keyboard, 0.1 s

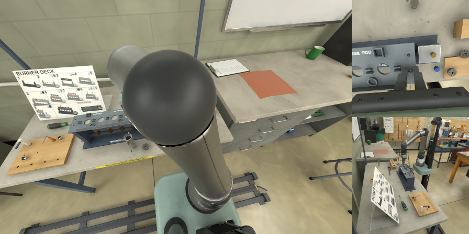R -185 466 377, 0 100 0, 98 0 20, 14. Base. Camera 635, 0 80 60, 100 0 0

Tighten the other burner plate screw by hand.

-
